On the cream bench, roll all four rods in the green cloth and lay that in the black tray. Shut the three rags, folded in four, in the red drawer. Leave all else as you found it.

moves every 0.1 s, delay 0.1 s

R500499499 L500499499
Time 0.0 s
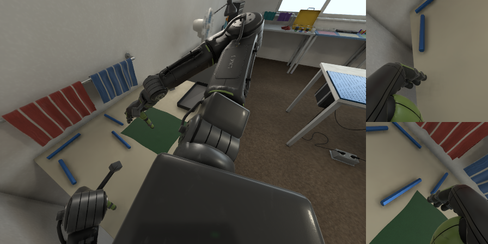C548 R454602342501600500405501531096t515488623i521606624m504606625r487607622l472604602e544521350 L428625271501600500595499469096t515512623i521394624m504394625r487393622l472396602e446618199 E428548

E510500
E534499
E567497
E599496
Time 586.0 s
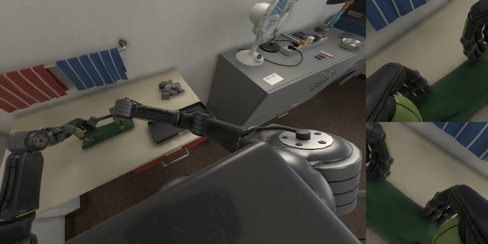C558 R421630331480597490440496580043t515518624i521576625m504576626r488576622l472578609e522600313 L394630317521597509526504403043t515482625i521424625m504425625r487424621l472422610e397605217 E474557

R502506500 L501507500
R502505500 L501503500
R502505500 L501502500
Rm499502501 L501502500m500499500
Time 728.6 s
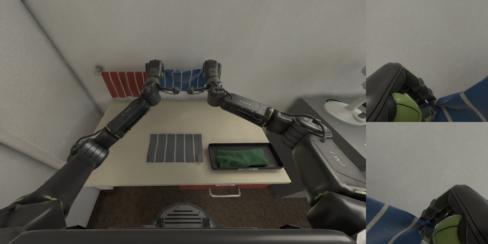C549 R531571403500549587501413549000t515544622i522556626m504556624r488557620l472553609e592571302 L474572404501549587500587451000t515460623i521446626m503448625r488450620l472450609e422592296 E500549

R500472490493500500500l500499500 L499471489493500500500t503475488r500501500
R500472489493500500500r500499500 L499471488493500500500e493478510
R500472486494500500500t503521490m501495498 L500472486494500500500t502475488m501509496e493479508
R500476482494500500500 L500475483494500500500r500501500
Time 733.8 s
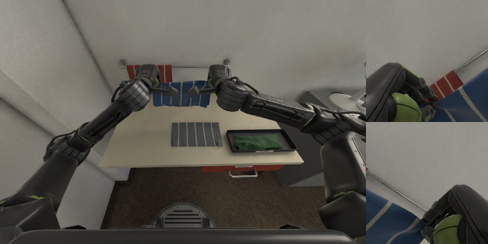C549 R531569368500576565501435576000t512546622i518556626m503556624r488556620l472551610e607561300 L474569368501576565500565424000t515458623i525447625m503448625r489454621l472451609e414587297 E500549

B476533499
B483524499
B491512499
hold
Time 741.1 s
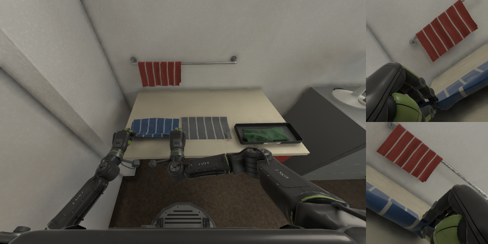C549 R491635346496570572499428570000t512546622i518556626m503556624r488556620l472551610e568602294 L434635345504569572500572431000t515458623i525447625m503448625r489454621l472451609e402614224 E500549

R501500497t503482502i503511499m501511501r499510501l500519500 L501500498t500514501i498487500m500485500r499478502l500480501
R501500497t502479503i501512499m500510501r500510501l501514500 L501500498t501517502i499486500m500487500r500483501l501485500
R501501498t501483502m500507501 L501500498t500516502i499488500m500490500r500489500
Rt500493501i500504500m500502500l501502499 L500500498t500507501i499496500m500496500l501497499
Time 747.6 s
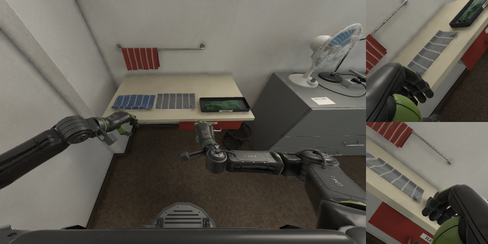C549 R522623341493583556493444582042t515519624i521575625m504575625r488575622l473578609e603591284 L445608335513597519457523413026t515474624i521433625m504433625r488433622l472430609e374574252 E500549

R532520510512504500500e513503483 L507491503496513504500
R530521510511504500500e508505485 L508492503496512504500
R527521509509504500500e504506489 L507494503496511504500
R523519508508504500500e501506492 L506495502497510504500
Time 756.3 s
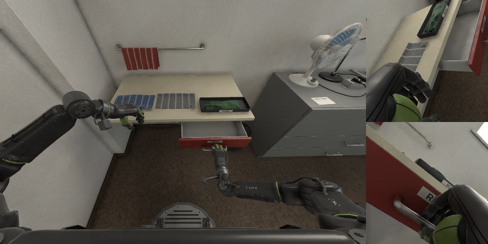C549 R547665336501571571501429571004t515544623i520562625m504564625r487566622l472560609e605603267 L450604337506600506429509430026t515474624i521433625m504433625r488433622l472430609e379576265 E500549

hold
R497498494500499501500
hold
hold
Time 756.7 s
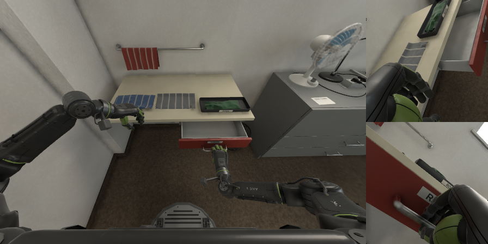C549 R547665336501571571501429571004t515544623i520562625m504564625r488566622l472560609e606603266 L450604337506600506429508430026t515474624i521433625m504433625r488433622l472430609e379576265 E500549

R497498493
R497498491
R497498489
R498498487
R498498485
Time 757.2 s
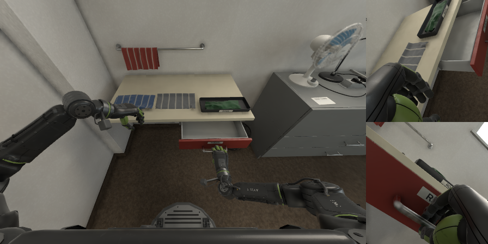C549 R547665334501571571500429571004t515544623i520562625m504564625r488566622l472560609e606603265 L450604337506600506429509430026t515474624i521433625m504433625r488433622l472430609e379576265 E500549

R498498484
R499498484e502500497
R499498483e502500498
R499498484
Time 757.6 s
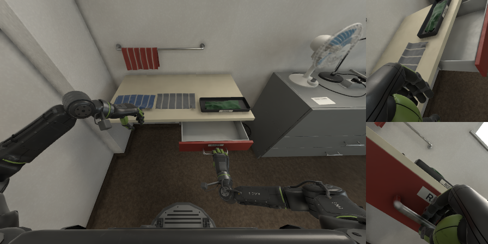C549 R548665330501571571500429571004t515544623i520562625m504564625r488566622l472560609e607603264 L450604337506600506429509430026t515474624i521433625m504433625r488433622l472430609e379576265 E500549

R499498484
R499498485
R500498486
R500498488
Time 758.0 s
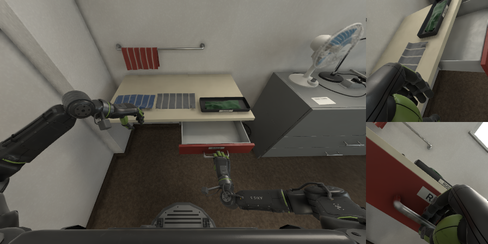C549 R548665326500571571500429571004t515544623i520562625m504564625r488566622l473560609e608603262 L450603337506600506429509430026t515474624i521433625m504433625r488433622l472430609e379576265 E500549

R500498490
hold
hold
hold
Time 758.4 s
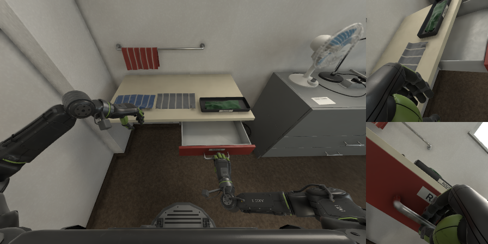C549 R548665323500571571500429571004t515544623i520562625m504564625r488566622l473560609e609603262 L450603337506600506429509430026t515474624i521433625m504433625r488433622l472430609e379576265 E500549

R500498493
R500498492
R500498490
R500498488
R500498486
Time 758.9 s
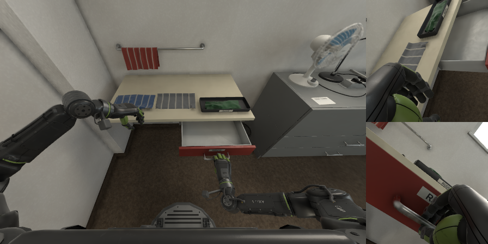C549 R548665322500571571500429571004t515544623i520562626m504564625r488566622l473560609e609603261 L450603337506600506429509430026t515474624i521433625m504433625r488433622l472430609e379576265 E500549

R500498486t504525487i500481492m500490495r500494498l501499500
R500498487
R500498487
R499499489
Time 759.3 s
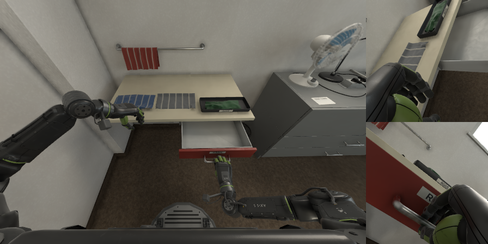C549 R548665319500571571500429571004t515544623i521562625m504564625r488566621l473560609e609604259 L450603337506600506429509430026t515474624i521433625m504433625r488433622l472430609e379576265 E500549

R499499491
hold
R499498494
hold
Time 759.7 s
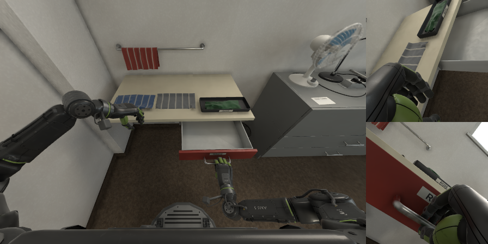C549 R548665317500571571500429571004t515544623i521562625m504564625r488565621l473560609e609604258 L450603337506600506429509430026t515474624i521433625m504433625r488433622l472430609e379576265 E500549

hold
R499498493
R499499492
R499499490
R499498489
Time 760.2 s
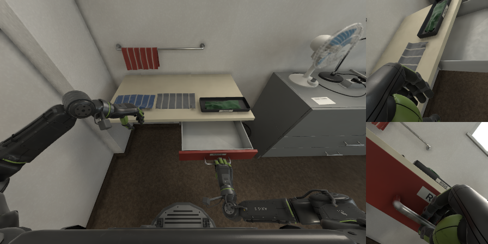C549 R548665316500571571500429571004t515544623i521562625m504564625r488565621l473560609e610604258 L450603337506600506429509430026t515474624i521433625m504433625r488433622l472430609e379576265 E500549

R499498487
R499499486
R499499486
R499499487e500500499
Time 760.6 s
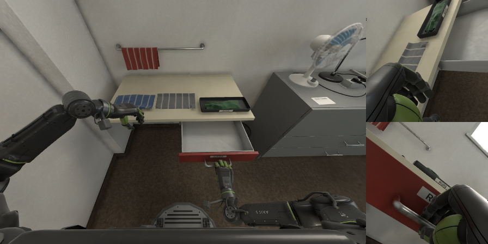C549 R548665313500571571500429571004t515544623i521562625m504564625r488565621l473560609e610604257 L450603337506600506429509430026t515474624i521433625m504433625r488433622l472430609e379576265 E500549

R499499489
R499499492
R499499493
hold
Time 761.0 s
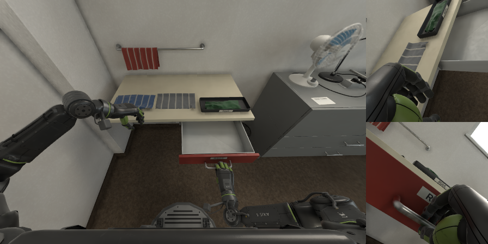C549 R548665311501570571500429570004t515544623i521562625m504564625r488565621l473560609e610604257 L450604337506600506429509430026t515474624i521433625m504433625r488433622l472430609e379576265 E500549

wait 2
Rt502513495i499491497m500495498r500497499l500499500
Rt500499500i500499500m500499500r500499500l500499500
Rt500498500i500502500m500502500r500502500l500502500
Rt500496500i500504500m500504500r500504500l500503500
Rt500484500i500509499m500509499r501506500l500511500
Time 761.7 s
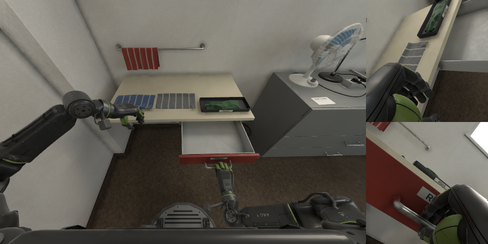C549 R548665310500571571500429571008t515542624i521564626m504565626r487567622l473560609e610604257 L450604337506600506429509430026t515474624i521433625m504433625r488433622l472430609e379576265 E500549

Rt500483501i500509499m500511499r500507499l500509500
Ri500509499r500508500l500508500
Ri500501500m500501500r500502500
Rt500497500i500496500m500494500r500496500
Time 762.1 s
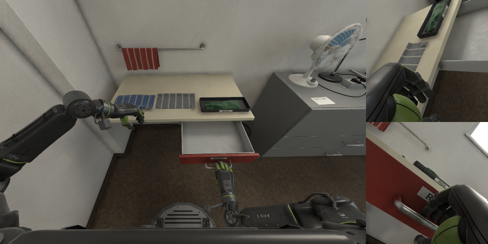C549 R548665310500571571501429571034t515527624i521574625m504577625r488575621l473570609e610604257 L450604337506600506429509430026t515474624i521433625m504433625r488433622l472430609e379576266 E500549

Rm500493501r500494500
R500499500
R500499501
hold
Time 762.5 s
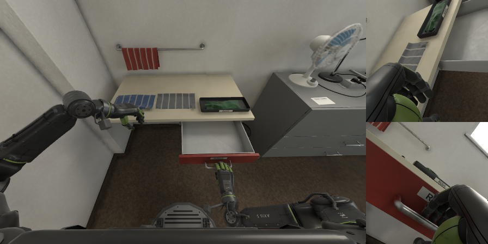C549 R548665310500571571501429571031t515524624i521570625m504571625r488571622l473572609e610604257 L450604337506600506429509430026t515474624i521433625m504433625r488433622l472430609e379576265 E500549

hold
hold
R501495496t500492501i500507501m500508500r500508500l499508500
R501490492
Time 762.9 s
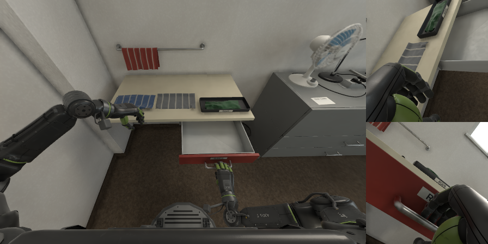C549 R548664310500571571501429571031t515524624i521570625m504570626r488571622l473572609e610604257 L450604337506600506429509430026t515474624i521433625m504433625r488433622l472430609e379576265 E500549

R501484488t500493500i500506500
R501478486r500502500
R501472490496497499500
R499469497492494499500
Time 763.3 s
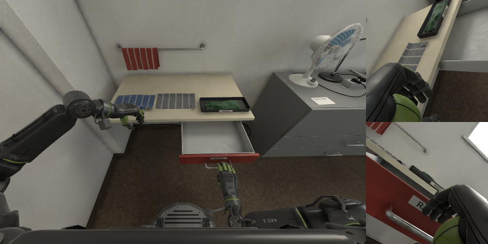C549 R548657305500571570500430571046t515516624i521577625m504578626r488578622l472580609e613602255 L450604337506600506429509430026t515474624i521433625m504433625r488433622l472430609e379576266 E500549

R499471501489492499500e522469505
R500476501488490499500
R500478501488489499500
R499477501488489499500
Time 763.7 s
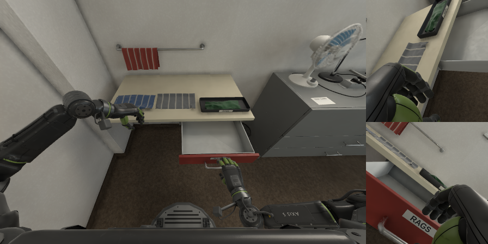C549 R548646305493582556489443582047t515516624i521577625m504578626r488578622l472580609e622589255 L450604337506600506429509430026t515474624i521433625m504433625r488433622l472430609e379576265 E500549

R498476502489488498500
R497476504491488498500
R495476507492487497500
R494477509492486497500
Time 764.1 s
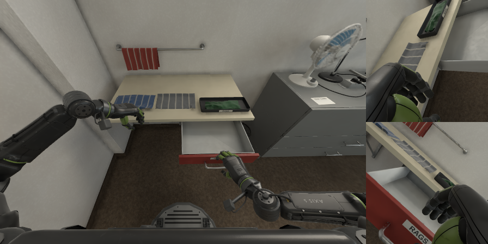C549 R546636306487591541472457586047t515516624i521577625m504578626r488578622l472580609e629575254 L450604337506600506429509430026t515474624i521433625m504433625r488433622l472430609e379576266 E500549

R494478511492487497500
R494479513493487496500
R493479515493486496500
R492480516493486496500
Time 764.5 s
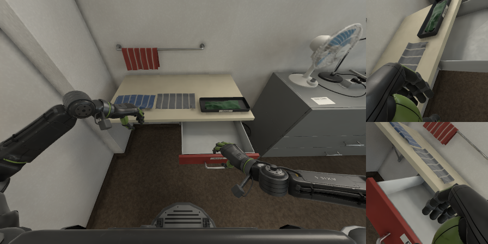C549 R543627311485595527452469582047t515516624i521577625m504578626r488578622l472580609e632565256 L450604337506600506429509430026t515474624i521433625m504433625r488433622l472430609e379576265 E500549

R492480516494486496500
R492480518494485496500e495479522
R490479520495485496500
R490479523495486496500
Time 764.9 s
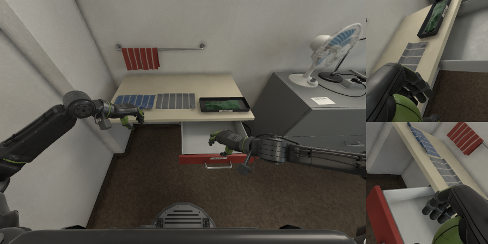C549 R539618318487598515433480572047t515516624i521577625m504578626r488578622l472580609e630557263 L450603337506600506429508430026t515474624i521433625m504433625r488433622l472430609e379576265 E500549

R489480526495486496500
R489481528496486496500
R490483527498487496500
R491485523498489496500
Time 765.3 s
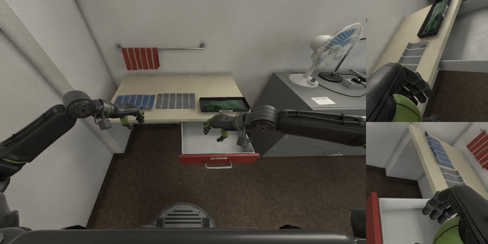C549 R535610330491599506419489557047t515516624i521577625m504578626r488578622l472580609e625548276 L450603337506600506429509430026t515474624i521433625m504433625r488433622l472430609e379576265 E500549

R493489517499492497500
R495492511499494499500
R498496505
R500498501500499500500
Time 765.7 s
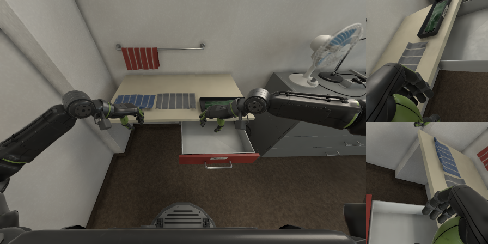C549 R532606337493600503412493547047t515516624i521577625m504578626r488578622l472580609e619544284 L450603337506600506429509430026t515474624i521433625m504433625r488433622l472430609e379576265 E500549

hold
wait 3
R500499498
hold
R500499498
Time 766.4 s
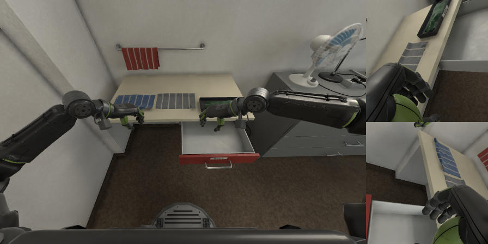C549 R532606337494600503412493547047t515516624i521577625m504578626r488578622l472580609e619544284 L450603337506600506429509430026t515474624i521433625m504433625r488433622l472430609e379576265 E500549

hold
hold
hold
B502503500
B508510500
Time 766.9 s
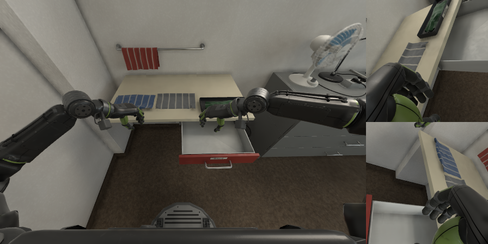C549 R532606337494600503412493547047t515516624i521577625m504578626r488578622l472580609e619544284 L450603337506600506429509430026t515474624i521433625m504433625r488433622l472430609e379576265 E500549

B515519500
B523529500
B529537501
B534543501
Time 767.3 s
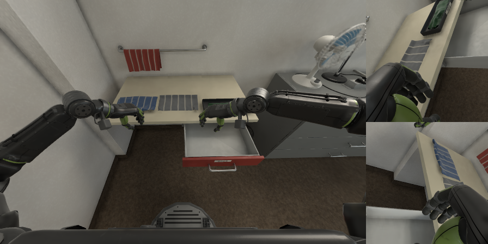C549 R531606337493600503412492547047t515516624i521577625m504578626r488578622l472580609e617544286 L449603337505600507429509430026t515474624i521433625m504433625r488433622l472430609e377576266 E500549

B537547500
B539550500
B538549500
B536547501
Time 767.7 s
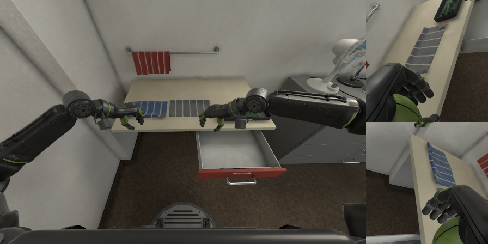C549 R532606337494600503412493547047t515516624i521577625m504578626r488578622l472580609e619544284 L450604337506600506429508430026t515474624i521433625m504433625r488433622l472430609e379576265 E500549

B533542501
B528535500
R503499498 B521527500
B514518500
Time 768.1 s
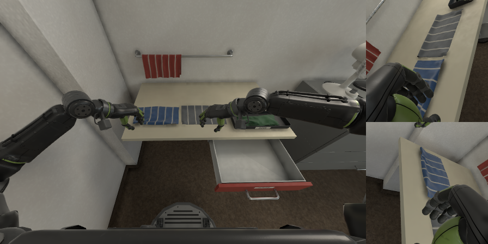C549 R533606336494600503412493547047t515516624i521577625m504578626r488578622l472580609e620544283 L451604337506600506429509430026t515474624i521433625m504433625r488433622l472430609e380576264 E500549

B507509500
B506502500
L502498498 B514501500
B528503500
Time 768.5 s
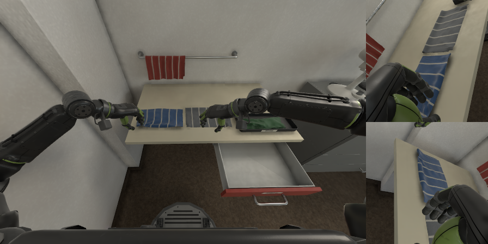C549 R533606336494600503412493547047t515516624i521577625m504578626r488578622l472580609e620544284 L451603336506600507429509430026t515474624i521433625m504433625r488433622l472430609e380576265 E500549

B539505499
B547506499
B551506499
B551506499
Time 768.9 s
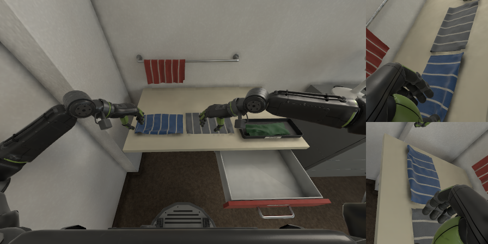C549 R532606338494600503412493547047t515516624i521577625m504578626r488578622l472580609e618544285 L450604338506600506429509430026t515474624i521433625m504433625r488433622l472430609e379576266 E500549

B546505499
B538504500
B527503500
B516502500
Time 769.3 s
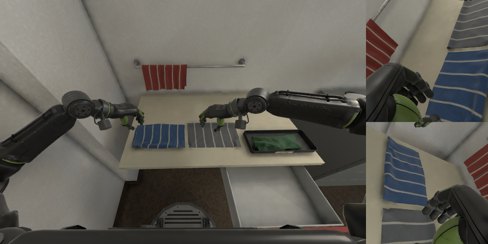C549 R532606336494600503412493547047t515516624i521577625m504578626r488578622l472580609e619544283 L450604336506600506429508430026t515474624i521433625m504433625r488433622l472430609e379576263 E500549

hold
hold
hold
hold
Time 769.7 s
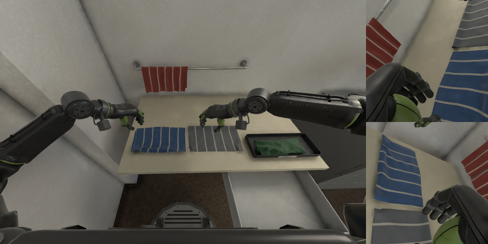C549 R532606336494600503412493547047t515516624i521577625m504578626r488578622l472580609e619544283 L450603336506600507429509430026t515474624i521433625m504433625r488433622l472430609e379576264 E500549

hold
hold
hold
hold
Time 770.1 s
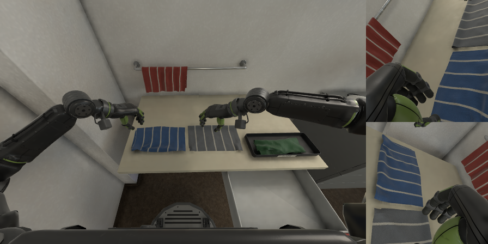C549 R532606337494600503412493547047t515516624i521577625m504578626r488578622l472580609e619544284 L450604337506600506429508430026t515474624i521433625m504433625r488433622l472430609e379576265 E500549

hold
hold
R502499501500499500500 L506500499500502500500t500510500i500490500m500490500r500489500l500489500
R504500502500498500500 L513500498500504500500
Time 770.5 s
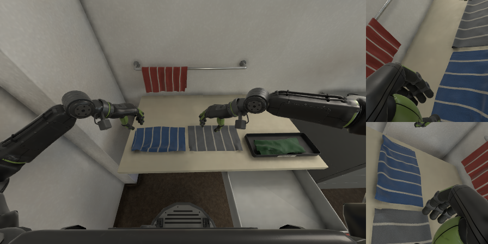C549 R532606337494600503412493547047t515516624i521577625m504578626r488578622l472580609e619544284 L450603337506600506429509430026t515474624i521433625m504433625r488433622l472430609e379576265 E500549

R506500503500496500500 L521501497500507500500t500509500
R509500505500495500500 L528501496500509500500
R511501506500494500500 L534502496500511500500m500499500
R512501507500493499500 L538503495500512501500
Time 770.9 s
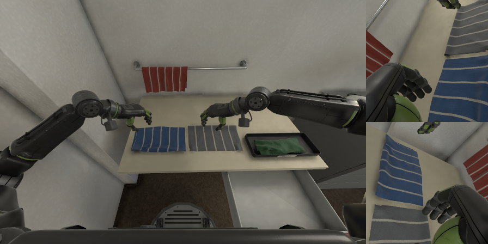C549 R535607339493600503410493542047t515516624i521577625m504578626r488578622l472580609e619545284 L459604336506600506423509437046t515484624i521423625m504423625r488422622l472420609e383579270 E500549

R513502507500493499500 L540504495499512501500
R513502508500493499500 L540505496499512500500
R515504508500493499500 L539505496500511500500
R515504508500492500500 L539505495500511500500
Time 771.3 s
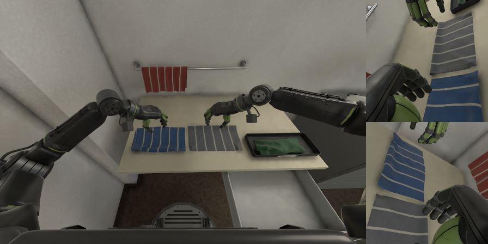C549 R540608342494600502406494532047t515516624i521577625m504578626r488578622l472580609e619548284 L476606334506600503413507452047t515484624i521423625m504422625r488422622l472419609e393584281 E500549

R516504507500493500500 L539505495500511500500
R515504508500493499500 L539505496500511500500
R516505508500493499500 L539505496500510500500
R516505508500494499500 L538507496500510501500
